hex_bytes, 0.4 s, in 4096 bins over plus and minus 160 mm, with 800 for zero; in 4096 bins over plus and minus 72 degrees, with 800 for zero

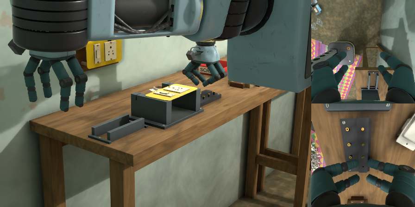R 152 400 1414, 0 100 -1, -79 0 61, 14, tips 19 -15 109, 19 15 109, -19 14 109, -19 -15 109. L -193 270 875, 0 100 0, -78 0 62, 75, tips 19 46 131, 19 -45 131, -19 -45 131, -19 45 131. Base. Camera 434, 0 31 95, 100 0 0

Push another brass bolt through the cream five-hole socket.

7FA7FC80680280080DDFE80080080080080080080080080080080080080080080080080080053E800800800800800800800800800800800800800800800
